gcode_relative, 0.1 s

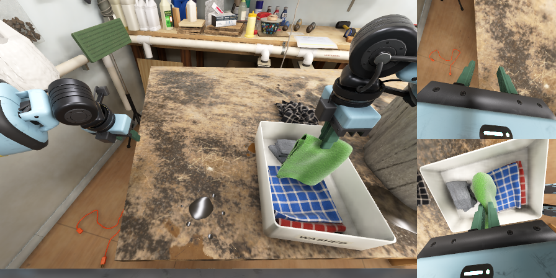R 441 -285 197, -2 -14 -99, -99 12 0, 8. L 539 262 111, 41 -4 -91, -8 -100 0, 50. Base. Head 0 47. Camera 184 0 482, 68 0 -73, 0 -100 0

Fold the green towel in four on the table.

T1 G91 G1 X9.4 Y-1.1 Z3.5 A0.0 B0.0 C0.0 S5.6
